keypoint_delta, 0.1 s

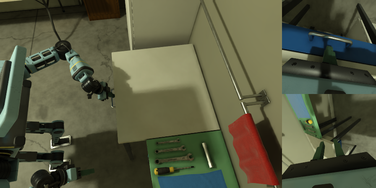R -252 960 70, 68 70 21, -69 71 -12, 30. L -198 1138 553, 53 84 7, -12 0 99, 0. Base. Camera 1212, -1 90 45, 100 1 0

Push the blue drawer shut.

R500500500500501500500501500 L503500500
